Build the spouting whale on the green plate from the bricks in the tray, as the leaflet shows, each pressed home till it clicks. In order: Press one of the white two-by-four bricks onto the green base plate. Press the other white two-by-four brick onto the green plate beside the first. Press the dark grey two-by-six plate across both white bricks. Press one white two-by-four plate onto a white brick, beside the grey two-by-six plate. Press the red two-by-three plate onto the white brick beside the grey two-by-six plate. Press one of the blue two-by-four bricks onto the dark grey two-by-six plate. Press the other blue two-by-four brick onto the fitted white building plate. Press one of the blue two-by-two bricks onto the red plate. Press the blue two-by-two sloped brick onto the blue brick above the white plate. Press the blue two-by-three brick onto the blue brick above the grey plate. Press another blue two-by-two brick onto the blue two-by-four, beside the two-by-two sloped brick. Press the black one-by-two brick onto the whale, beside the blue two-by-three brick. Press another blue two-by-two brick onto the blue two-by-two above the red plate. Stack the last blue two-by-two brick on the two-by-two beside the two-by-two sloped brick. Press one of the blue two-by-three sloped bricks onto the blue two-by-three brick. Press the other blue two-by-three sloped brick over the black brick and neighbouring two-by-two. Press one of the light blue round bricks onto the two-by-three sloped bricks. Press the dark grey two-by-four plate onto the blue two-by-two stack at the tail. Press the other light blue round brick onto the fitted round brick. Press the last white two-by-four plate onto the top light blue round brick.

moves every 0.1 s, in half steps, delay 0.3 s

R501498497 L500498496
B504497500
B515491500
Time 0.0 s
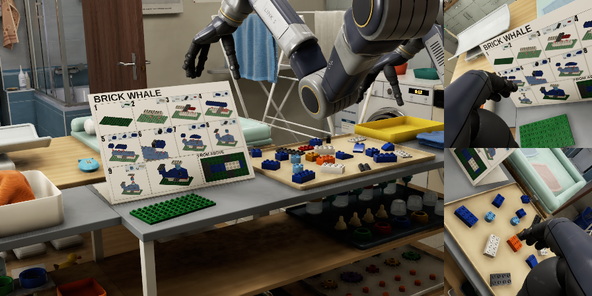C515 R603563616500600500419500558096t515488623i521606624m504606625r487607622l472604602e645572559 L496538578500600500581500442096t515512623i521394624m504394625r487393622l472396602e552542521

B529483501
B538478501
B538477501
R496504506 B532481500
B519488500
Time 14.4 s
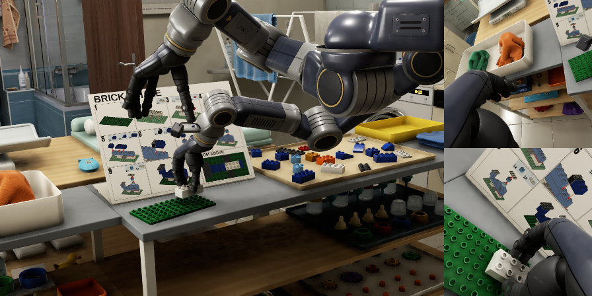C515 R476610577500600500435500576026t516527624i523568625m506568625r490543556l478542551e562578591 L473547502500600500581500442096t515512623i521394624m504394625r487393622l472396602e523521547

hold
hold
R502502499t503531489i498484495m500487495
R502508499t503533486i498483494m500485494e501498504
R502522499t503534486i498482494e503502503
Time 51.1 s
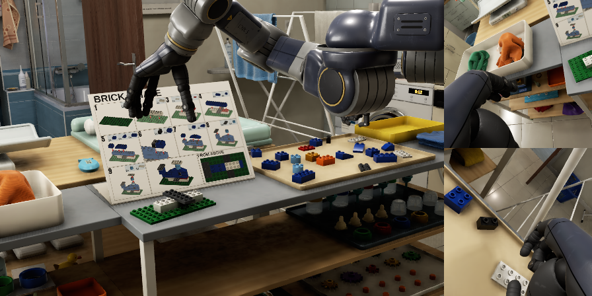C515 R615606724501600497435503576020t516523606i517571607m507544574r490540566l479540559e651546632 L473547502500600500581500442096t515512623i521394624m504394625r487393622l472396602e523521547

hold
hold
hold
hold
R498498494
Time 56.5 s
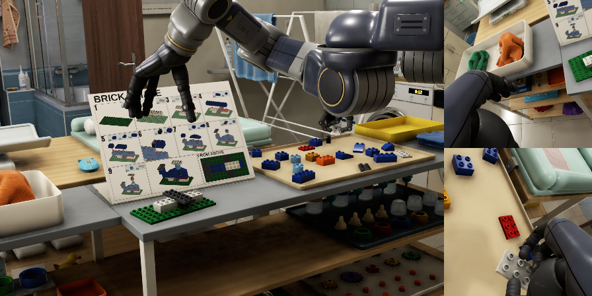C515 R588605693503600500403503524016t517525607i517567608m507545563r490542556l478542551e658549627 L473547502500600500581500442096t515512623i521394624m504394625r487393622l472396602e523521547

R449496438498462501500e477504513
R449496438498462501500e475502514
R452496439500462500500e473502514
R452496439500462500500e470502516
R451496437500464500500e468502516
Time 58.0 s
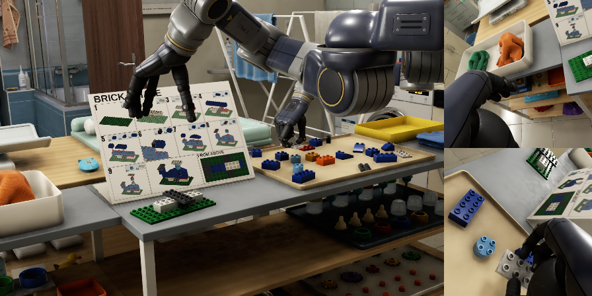C515 R546603644502600503433503425016t517525607i517567608m507545563r490542556l478542551e631551638 L473547502500600500581500442096t515512623i521394624m504394625r487393622l472396602e523521547

R450498440500462500500e429494503
R451496437500462500500
R451496437500462500500
R452496439501464502500
R452496439501464502500e418494486
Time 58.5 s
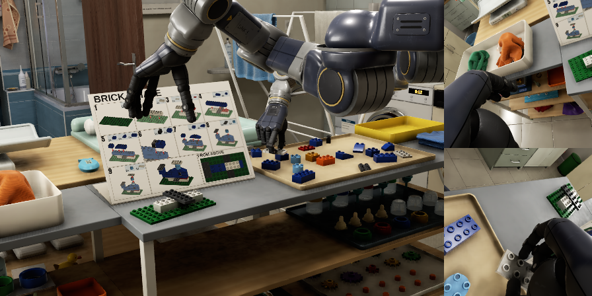C515 R532603628501600503464503407016t517525607i517567608m507545563r490542556l478542551e613549640 L473547502500600500581500442096t515512623i521394624m504394625r487393622l472396602e523521547

R452498439500462500500e416488480
R452498439500462500500
R453498443500462500500
R459502447500462500500
R465508453500468500500
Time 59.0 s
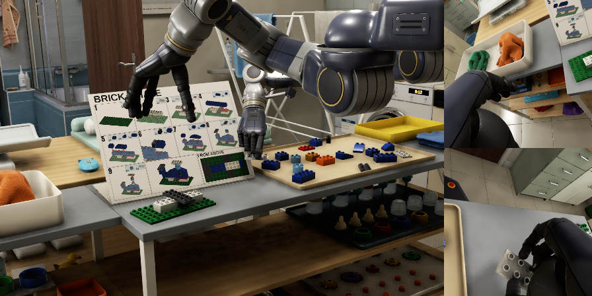C515 R520602614500600503496503400016t517525607i517567608m507545563r490542556l478542551e591547635 L473547502500600500581500442096t515512623i521394624m504394625r487393622l472396602e523521547

R473514463501476502500
R483512477501484502500
R494504489
Re490492497
hold
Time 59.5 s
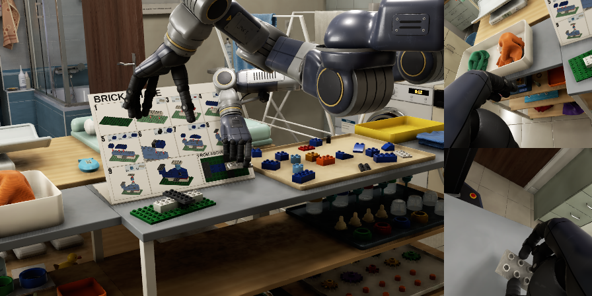C515 R510605602499600503525503403016t517525607i517567608m507545563r490542556l478542551e575548627 L473547502500600500581500442096t515512623i521394624m504394625r487393622l472396602e523521547

hold
R502500499500500500500
hold
hold
hold
hold
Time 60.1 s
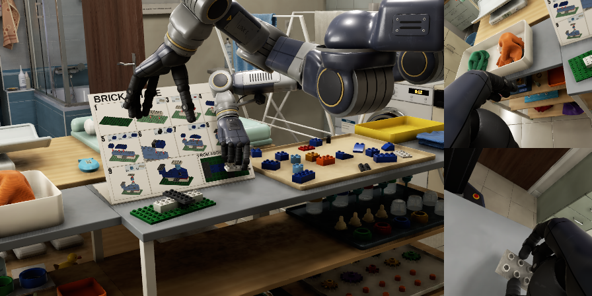C515 R509605601499600503526503404016t517525607i517567608m507545563r490542556l478542551e574547626 L473547502500600500581500442096t515512623i521394624m504394625r487393622l472396602e523521547

R504498500
hold
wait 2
B502500504
B506500515
B511499531
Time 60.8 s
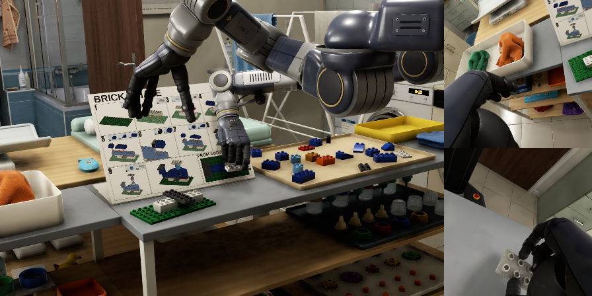C515 R509605602499600503527503404016t517525607i517567608m507545563r490542556l478542551e574547627 L473547502500600500581500442096t515512623i521394624m504394625r487393622l472396602e523521547

B516499546
B520500558
B523501565
B525500569
B524500568
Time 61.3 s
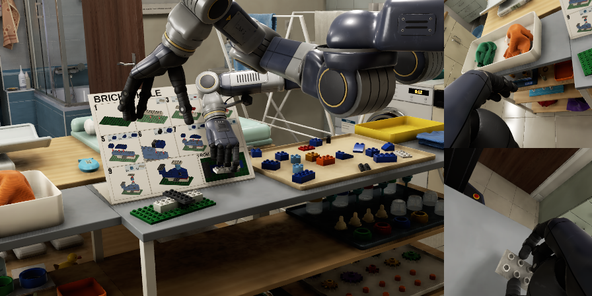C515 R496605595498600503537503407016t517525607i517567608m507545563r490542556l478542551e554547626 L471547492500600500587500451096t515512623i521394624m504394625r487393622l472396602e513521540

R504498499 B522500564
B519500554
B515500542
B509500527
B504500512
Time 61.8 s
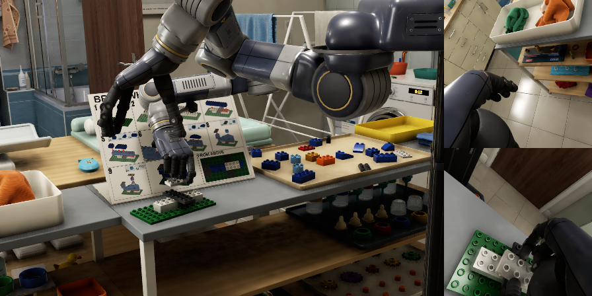C515 R468605572498600502559503419016t517525607i517567608m507545563r490542556l478542551e518547617 L469547466500600500597500474096t515512623i521394624m504394625r487393622l472396602e499521524

hold
hold
hold
hold
hold
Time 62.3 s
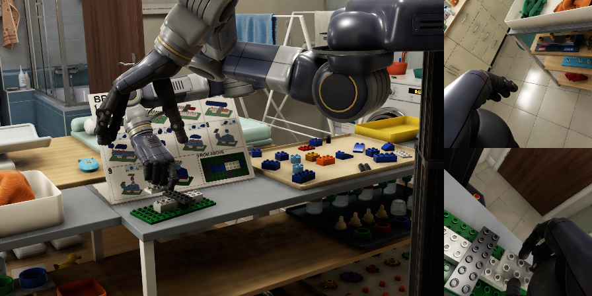C515 R462605564498600502564503423016t517525607i517567608m507545563r490542556l478542551e511547614 L470547459500600500598500481096t515512623i521394624m504394625r487393622l472396602e496521520

hold
hold
hold
hold
R502514499
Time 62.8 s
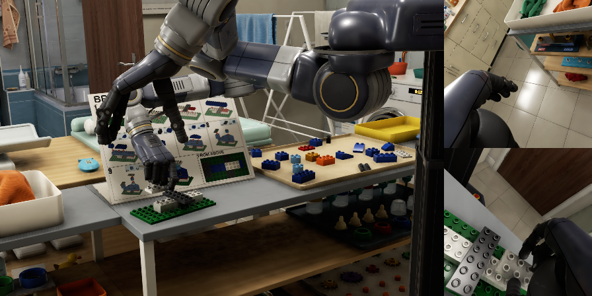C515 R461605564498600502564503423016t517525607i517567608m507545563r490542556l478542551e510547614 L469547459500600500598500481096t515512623i521394624m504394625r487393622l472396602e496521520

R502528499499500498500
R504522499
hold
hold
R503498501
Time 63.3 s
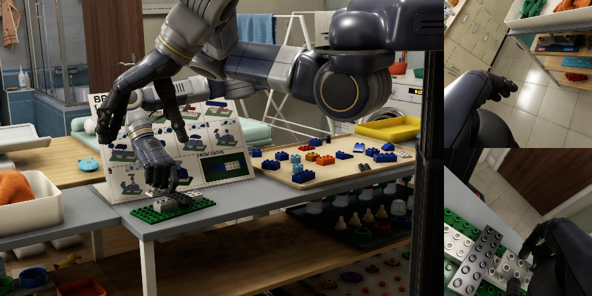C515 R462609564499600502564502423016t517525607i517567608m507545563r490542556l478542551e510549613 L469547459500600500598500481096t515512623i521394624m504394625r487393622l472396602e496521520

hold
R503504501501496502500
R503510501503494501500
R505514502
R505512502
R505510502
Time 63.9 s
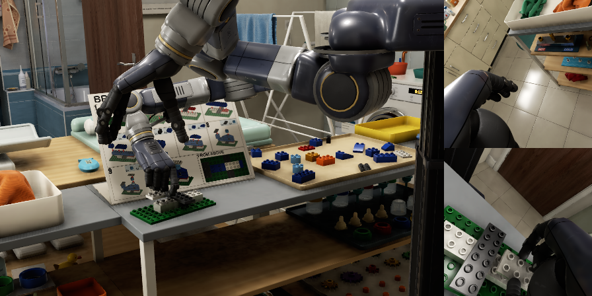C515 R462610565498600502565503424016t517525607i517567608m507545563r490542556l478542551e510549613 L469547459500600500598500481096t515512623i521394624m504394625r487393622l472396602e496521520

R504508500
hold
hold
R503500497t501516493i503486494r500501500
Rt501520490i503482491
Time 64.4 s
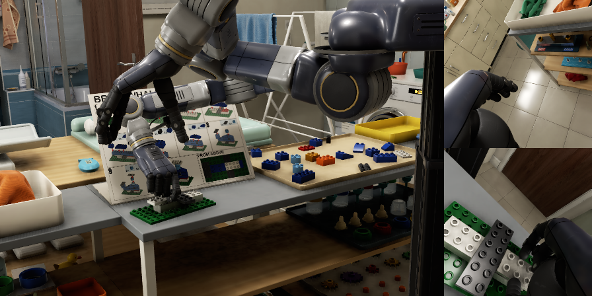C515 R462613565498600503566503425016t517525607i517567608m507545563r490542556l478542551e511551613 L470547459500600500598500481096t515512623i521394624m504394625r487393622l472396602e496521520

R503502497
R502506499t502521490i504481491
R502520499
R503532501
R505530502
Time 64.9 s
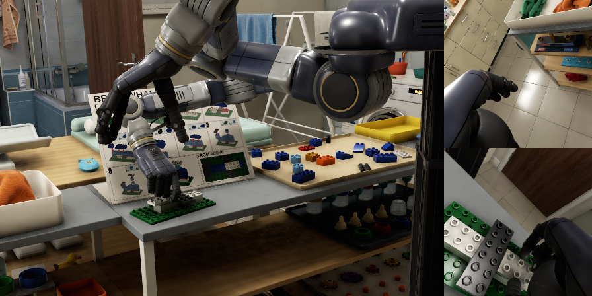C515 R462613565498600503566503425016t517525607i517567608m507545563r490543556l478542551e511551613 L470547459500600500598500481096t515512623i521394624m504394625r487393622l472396602e496521520

R505526502
R505516502
R504504500e497496499
R504504500
Rt501520492i500480489
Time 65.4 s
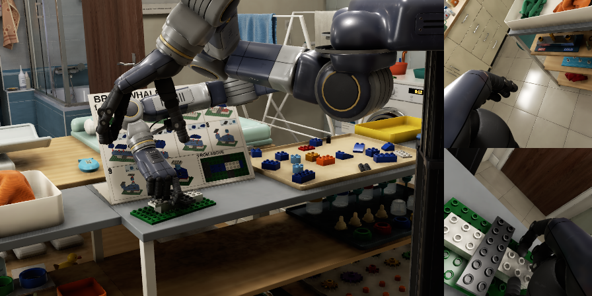C515 R462615565498600503565503424016t518526606i521568608m507545563r490543556l478542551e511552612 L470547459500600500598500481096t515512623i521394624m504394625r487393622l472396602e496521520

hold
R504504500
hold
Rt502516494i502484492
Rt501505498i501494498
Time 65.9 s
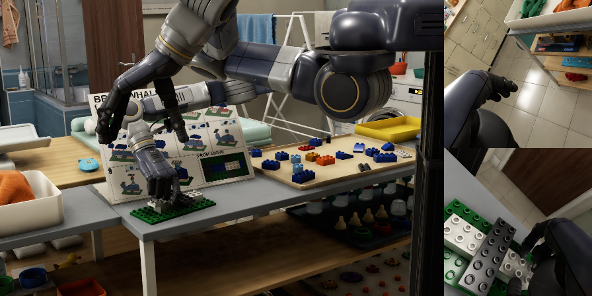C515 R462614565498600503566504425015t517526606i518568608m507545563r490543556l478542551e511551613 L470547459500600500598500481096t515512623i521394624m504394625r487393622l472396602e496521520

R502502499t500499500i500501500
R502500499t500498500i500502500
R502498499t500496500i500504500
R503496501t499497500
R503490501m500500501r500500501l500500501
R502478499i499501500m500499505r500499502l500499501
R502466499t501500500m500498507r500498506l501498505
R502454499m500498508r500499504l500499503
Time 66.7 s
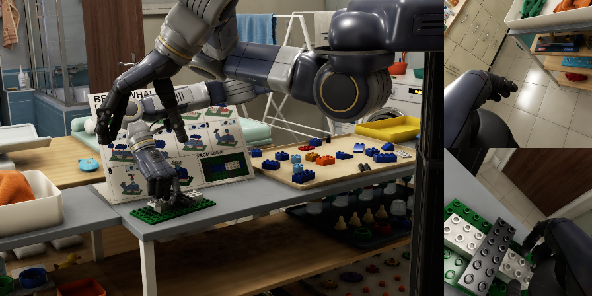C515 R462614565498600503566503425021t516522606i518571608m507545563r490543556l478542551e511551613 L469547459500600500598500481096t515512623i521394624m504394625r487393622l472396602e496521520

R502448499m500500506l500499502
R502466499r500500502l501498503
R503488501m500501502
hold
Rr500500502l500500501
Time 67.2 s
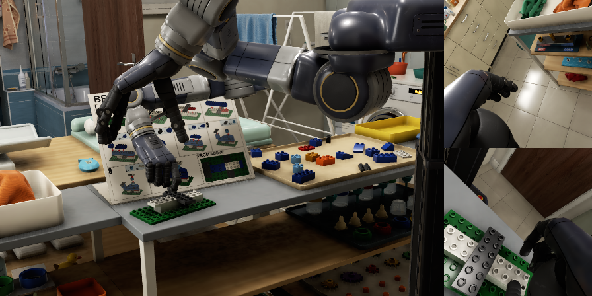C515 R462603565498600503566503425021t517522606i517572608m507543573r490541562l478539556e510547614 L470547459500600500598500481096t515512623i521394624m504394625r487393622l472396602e496521520

R502502499t500504501i500495500r500499503l500501502
R502510499e499498496
R504520499t500504500i500495499
R502514499t500503500i500498500
hold
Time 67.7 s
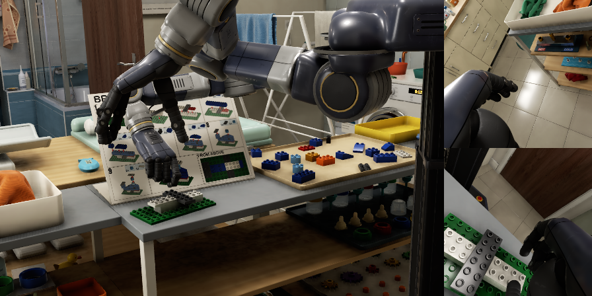C515 R462604565498600503566503425018t517524607i517570608m507544574r490540565l479538559e510546614 L469547459500600500598500481096t515512623i521394624m504394625r487393622l472396602e496521520

Rt500498500i500498500
Rt500502498i501494497m500500499r500500498l500500498
Rt500500499i500498499m500500501r499500500l500501500 B500500499
Rt501504499i501497499m500500499r500500499l500500499 B497500491
Rt500500501i499503502m500500501r500500501l500500501 B492501477
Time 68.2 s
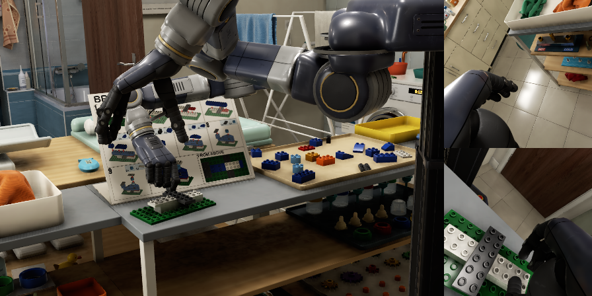C515 R462606565498600503566503425013t517526606i518565607m507544574r490540566l479539559e510547614 L469547459500600500598500481096t515512623i521394624m504394625r487393622l472396602e496521520

B486501461
Ri499503501 B482502448
B478502439
B476503433
B476503431
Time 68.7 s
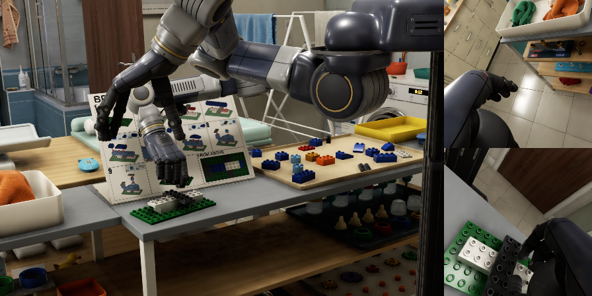C515 R472606576499600503558503418011t517528606i517566608m507544574r490540566l479539559e526547620 L468547470500600500595500470096t515512623i521394624m504394625r487393622l472396602e501521528

R501500497 B478503434
B480502442
B484502453
B489501467
B494501483
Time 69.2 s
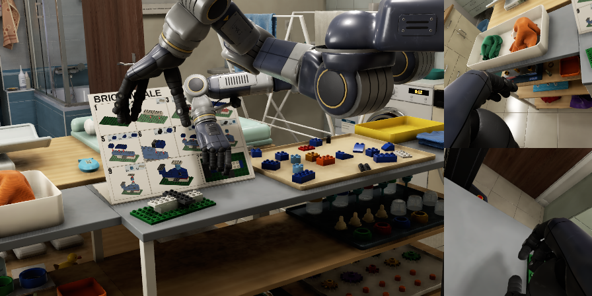C515 R501606598499600503536503407012t517528606i517566608m507544574r490540566l479539559e563547626 L471547495500600500585500448096t515512623i521394624m504394625r487393622l472396602e517521544

hold
hold
hold
hold
hold
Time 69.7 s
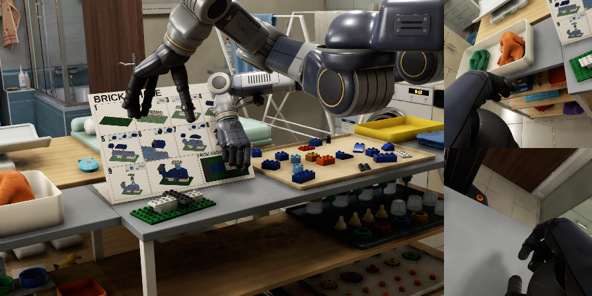C515 R509606601500600503530503405012t517528606i517566608m507544574r490540566l479539559e573547626 L472547501500600500582500443096t515512623i521394624m504394625r487393622l472396602e522521547

R515498507500508500500
R525498516500518500500
R531498525500528500500
R534498528500536500500
R540498532500538500500e570508532
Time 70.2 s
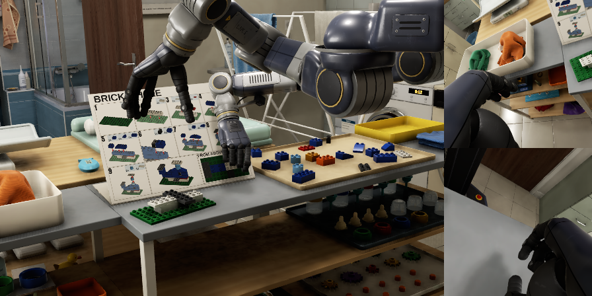C515 R511606603500600503524503403012t517528606i517566608m507544574r490540566l479539559e577548629 L472547501500600500582500443096t515512623i521394624m504394625r487393622l472396602e522521547

R543498535500538500500e575504530
R546498536500538500500e576506525
R544498537498538501500e575510519
R543498540498538501500e573510513
R543498540500538500500e572506509
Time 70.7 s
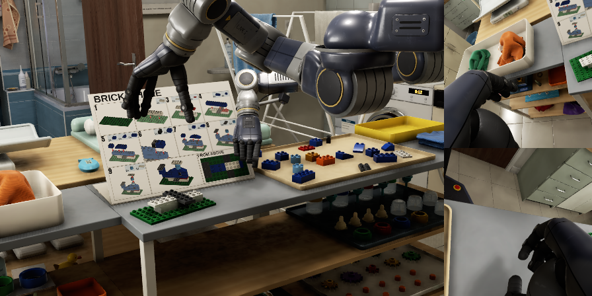C515 R522606612501600503489504401012t517528606i517566608m507544574r490540566l479539559e597550637 L473547501500600500582500443096t515512623i521394624m504394625r487393622l472396602e522521547

R541498540500538500500e570504506
R541498540500538500500e567502503
R540498543500538500500
R540498543500538500500
R538498544500538500500
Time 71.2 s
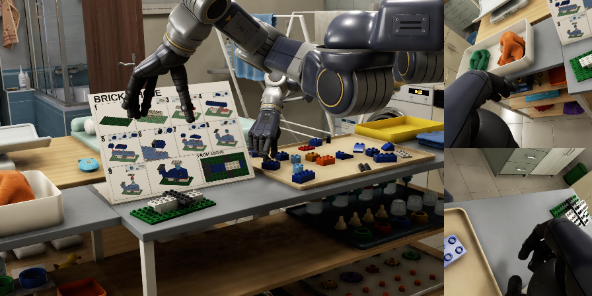C515 R533606624501600502454503411012t517528606i517566608m507544574r490540566l479539559e617552639 L473547502500600500582500443096t515512623i521394624m504394625r487393622l472396602e522521547

R538498544500538500500
R536498544500538500500e550498490
R534498545502538499500e550492490
R534498545502538499500e544496488
R535498547500538500500e542498486
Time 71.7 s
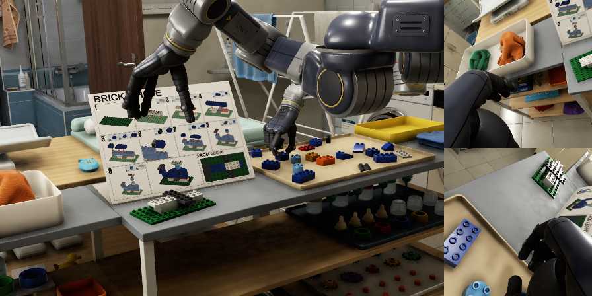C515 R543606636502600501425502434012t517528606i517566608m507544574r490540566l479539559e634553637 L473547502500600500582500443096t515512623i521394624m504394625r487393622l472396602e522521547

R533498548500538500500
R531498548500538500500
R528496547500538500500
R529498549502540499500e528492489
R529496549502538499500e526488490
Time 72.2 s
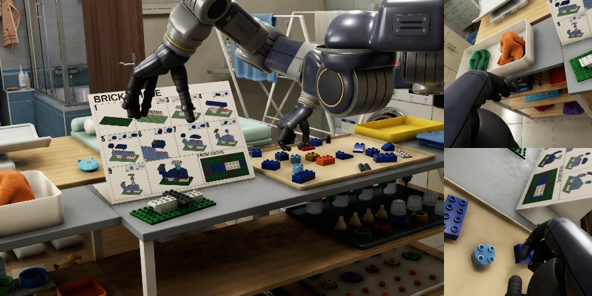C515 R553605651502600500405502468012t517528606i517566608m507544574r490540566l479539559e646552633 L473547502500600500582500443096t515512623i521394624m504394625r487393622l472396602e522521547

R527496550500538500500e524494489
R525498550500538500500e520494490
R525498550502538499500e515490494
R525498550502538499500e513490495
R523498551500538500500e509492496
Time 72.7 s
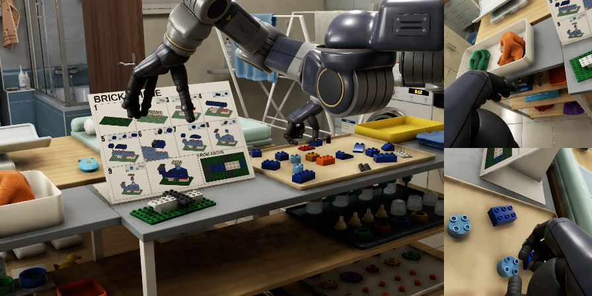C515 R561605665503600499400503504012t517528606i517566608m507544574r490540566l479539559e653550630 L473547502500600500582500443096t515512623i521394624m504394625r487393622l472396602e522521547

R522498552500538500500e504488500
R520496552502538499500e503486501
R520496552502538499500e496484506
R520498552500538500500
R518498553501538502500
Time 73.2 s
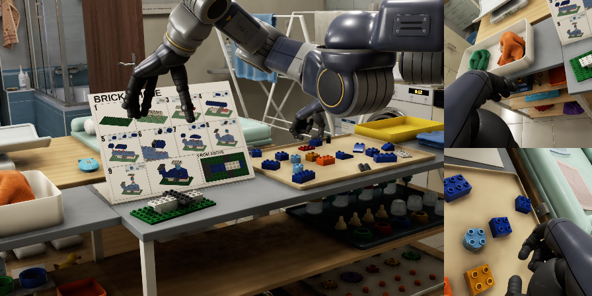C515 R566605679502600498407503536012t517528606i517566608m507544574r490540566l479539559e655547629 L473547502500600500582500443096t515512623i521394624m504394625r487393622l472396602e522521547

R518496553502538499500
R515498552502538499500
R514502548502540499500e480486514
R512506543502540499500e478484515
R510504539502536499500e479488512
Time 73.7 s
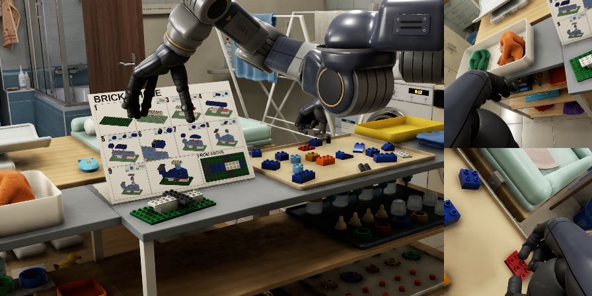C515 R571605694501600498426502567012t517528606i517566608m507544574r490540566l479539559e653544631 L473547502500600500582500443096t515512623i521394624m504394625r487393622l472396602e522521547

R507506531500530500500e480496510
R507510523500522500500e480500510
R504506511502512499500
hold
hold
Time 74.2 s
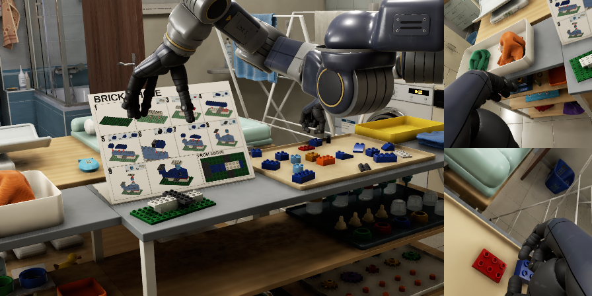C515 R574608704501600498450503587012t517528606i517566608m507544574r490540566l479539559e647542634 L473547502500600500582500443096t515512623i521394624m504394625r487393622l472396602e522521547

R500498496500500500500
R498500494
R487510488
R473518480
R467522476
R471522479
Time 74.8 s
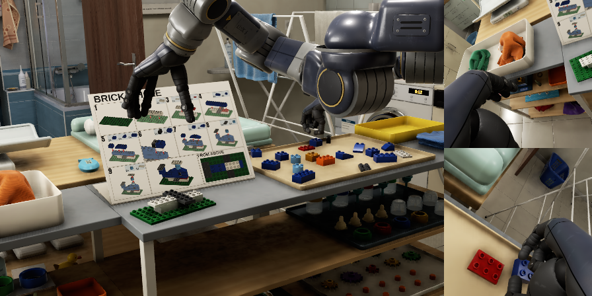C515 R573609704501600498451502587012t517528606i517566608m507544574r490540566l479539559e647542635 L473547502500600500582500443096t515512623i521394624m504394625r487393622l472396602e522521547

R482528485
R495534493
R501526497 L501500497
R501514497
R501504497
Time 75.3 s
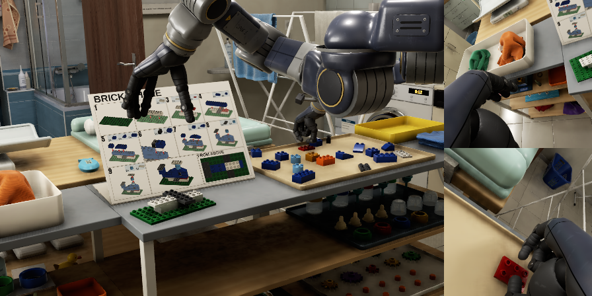C515 R566616700501600498451502587012t517528606i517566608m507544574r490540566l479539559e643547635 L473547502500600500582500443096t515512623i521394624m504394625r487393622l472396602e522521547

hold
hold
hold
Rt500505500i500496501
hold
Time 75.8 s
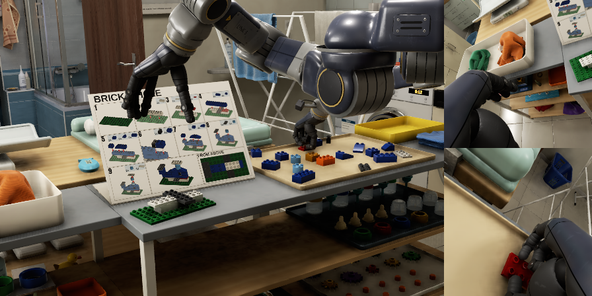C515 R567618700501600498451502587012t517528606i517566607m507544574r490540566l479539559e643548635 L473547502500600500582500443096t515512623i521394624m504394625r487393622l472396602e522521547

Ri500496501
Rt501499499i500499500
Rt501502498i501496498m500500498r500500499l500500499
Rt501506497i501494497m500500497r500500497l501500497
R500502496t501507497i501493497m500500497
Rt501508497m500500497r500500497
Ri501493498m500500497r500500497l501500497
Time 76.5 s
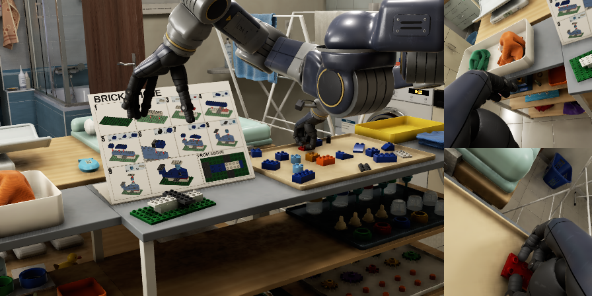C515 R567618700501600498451502587008t517530606i518563607m507544573r490540565l479539558e643548635 L473547502500600500582500443096t515512623i521394624m504394625r487393622l472396602e522521547

Rm500500497
Rm500500497r500500497
R500498496m500500497r500500497l500500498
R500494496e497490503
R499478496m500500497r500501498l500501498
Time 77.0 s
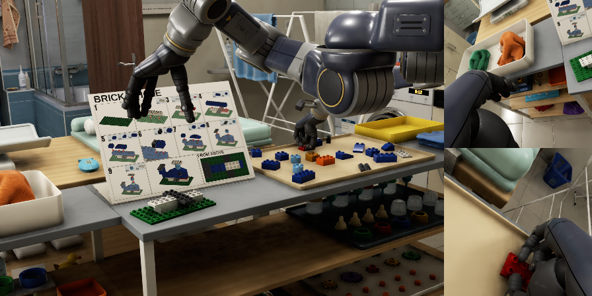C515 R567618700501600498451502587007t517531607i518562607m507544568r490540561l480539555e643548635 L473547502500600500582500443096t515512623i521394624m504394625r487393622l472396602e522521547

R499452498t501506497i501494497m500500497
R500440477t501503498i501496498r499501498l500501499
R495446442500498500500t500502498i500497498m500501499r499501499l500501499e526466495
R490462412m500501501r499502500l500501500e529470491
R487478396500496500500t500504498i501496498r500502500e527488488
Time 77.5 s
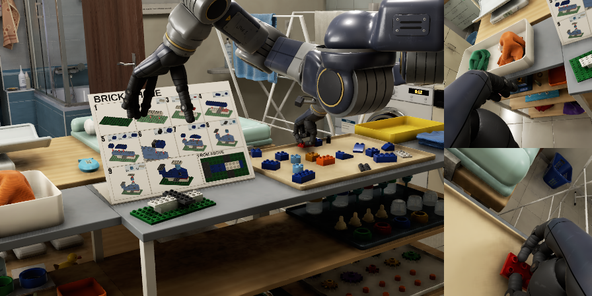C515 R566612700501600498451502587007t518531607i518562608m507544564r491541558l479540552e645543635 L473547502500600500582500443096t515512623i521394624m504394625r487393622l472396602e522521547

R480490390i501495498m500501500e518496491
R476498390498496501500t500505498i501494498m500500499r500501499l500501499e509498496
R472498391498496501500t500506497i501494497
R468496392499496498500t500507497i501493497
R464496394499494498500e473510512
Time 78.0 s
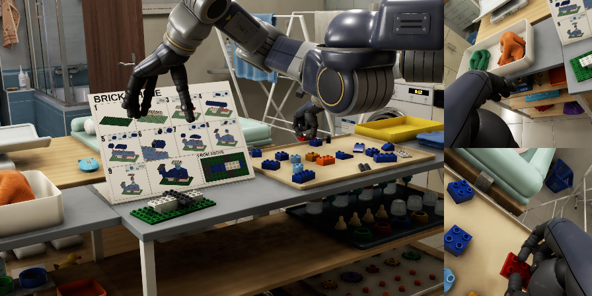C515 R562605672501600498448502586008t518531606i518563608m507545564r490543557l479541552e651539633 L473547502500600500582500443096t515512623i521394624m504394625r487393622l472396602e522521547

R461498395t500508497i501492497r500500499e459512517
R455498397498496501500e444512521
R449498399498496501500i502491496e427516523
R446496401500496500500e415518523
R442496402500494500500e400520518
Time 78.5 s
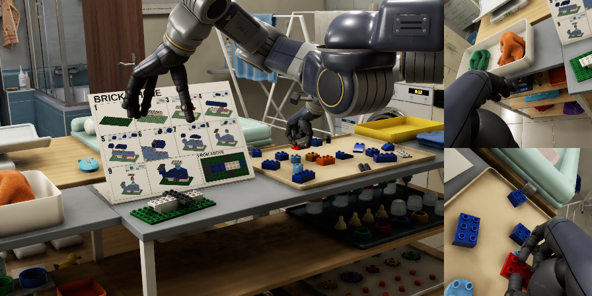C515 R553605646501600498445502584007t517531607i518562608m507545563r490543556l478542551e643542636 L473547502500600500582500443096t515512623i521394624m504394625r487393622l472396602e522521547

R437498406e392522513
R435498411500496500500e384518505
R430498415500496500500e378518492
R426496417500496500500e379514484
R423496420500494500500e384510475
